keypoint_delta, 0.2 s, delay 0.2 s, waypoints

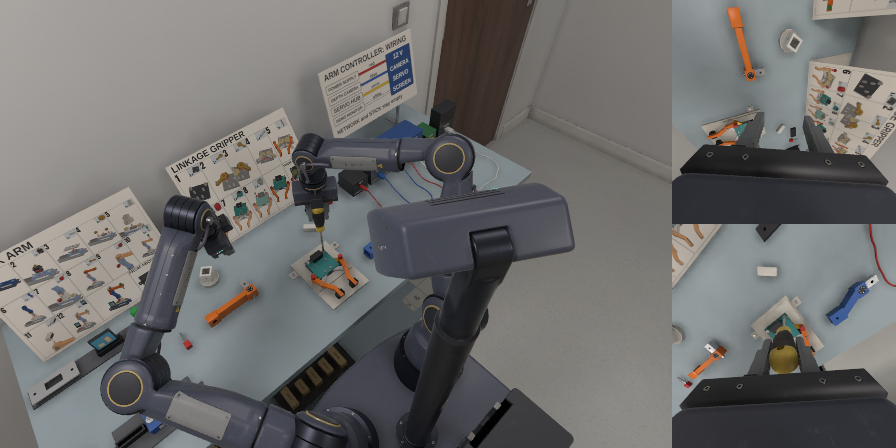R -98 810 719, -1 100 3, 99 0 12, 33. L -321 752 599, -2 90 43, -48 -39 79, 55. Base. Camera 1007, -5 76 65, 100 6 0

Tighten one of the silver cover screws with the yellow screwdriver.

R501500503539500484453500507 L501500500498501500499501500 B500500500
